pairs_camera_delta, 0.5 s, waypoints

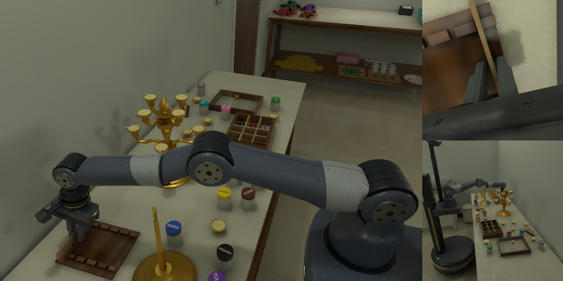R -368 259 851, -18 83 52, -94 -30 14, 15. Base. Camera 729, 0 -82 -57

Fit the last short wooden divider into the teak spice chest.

position x=+0 y=+7 z=+5 rotation rx=-0.2 ry=-0.2 rz=+0.3 grip=-15 | base forward=+0 left=+0 turn_left=+0.0
